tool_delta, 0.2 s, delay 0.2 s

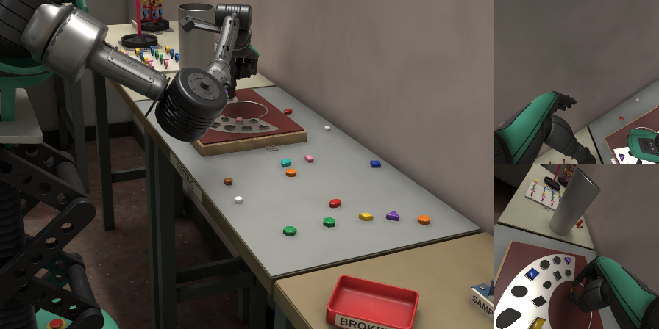R -20 491 1450, 0 100 2, 13 -2 99, 4, tips 15 34 125, 16 61 126, 7 44 69, -9 41 62, -21 40 56. L 19 192 1538, 0 100 0, -92 0 -39, 96, tips 15 12 123, 21 -106 124, 4 -106 125, -13 -107 122, -28 -104 102. Base. Camera 563, 1 42 91, 100 -3 0

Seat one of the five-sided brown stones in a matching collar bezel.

R515549513499499506496t501505499i501495499m500500500r500500500l500500500 L500500500 B500500500
